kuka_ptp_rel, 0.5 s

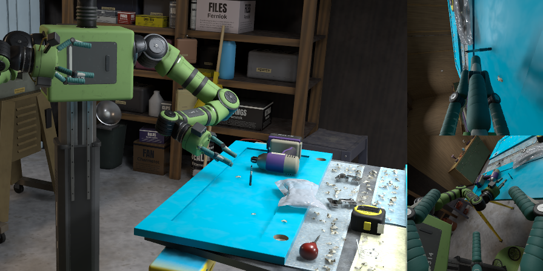R joints 38 43 -13 119 -60 67 -23, 408 -71 350, 2 99 -13, 98 -5 -20, 102. L joints 27 54 -64 130 -23 -107 37, 460 331 82, 72 60 -33, 10 -57 -81, 22. Torso joints 765. Camera 1881 -404 578, -88 40 -26, 40 91 5

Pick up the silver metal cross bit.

R: GRIP(102.0)
L: PTP_REL {A1 -0.21, A2 -0.13, A3 -0.16, A4 -0.54, A5 -0.65, A6 0.40, A7 0.33}
